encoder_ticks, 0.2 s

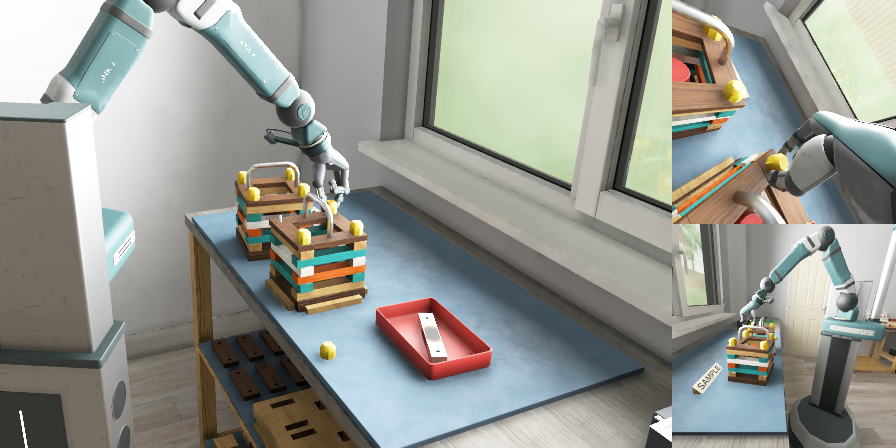R joints 56 27 110 11 -17, 373 -449 176, -18 -4 -98, 73 -67 -11, 11, tips 14 27 124, 16 63 124, 7 44 71. Torso joints 663. Base. Camera -1035 -507 714, 92 3 -38, 4 -100 3
2681,2357,3302,2173,1859,11,14,27,124,16,63,124,7,44,71,663,0,0,2048

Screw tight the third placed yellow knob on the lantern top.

2703,2355,3310,2170,2172,0,18,50,117,19,44,118,7,44,70,663,0,0,2048
